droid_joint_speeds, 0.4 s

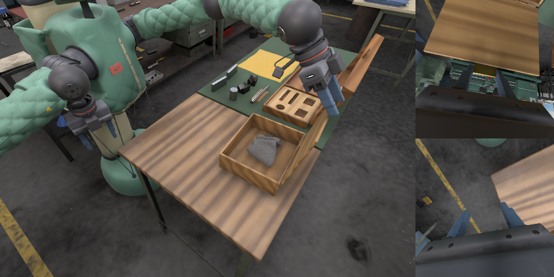R joints -7 84 36 141 109 -112 80, 410 -445 130, 0 0 -100, 46 89 0, 70. L joints 112 -4 -95 49 83 -68 45, 1031 -251 304, 64 -14 -75, 22 98 0, 50. Torso joints 452. Base. Camera 905 -749 635, -26 63 -73, 93 37 -1

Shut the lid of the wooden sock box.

[0.00, 0.00, 0.00, -0.01, 0.00, 0.00, -0.01, 0.37, 0.13, 0.35, -0.05, 0.88, -0.17, -0.03, 0.59, 0.61, -0.001, 0.000, 0.000, -0.002]
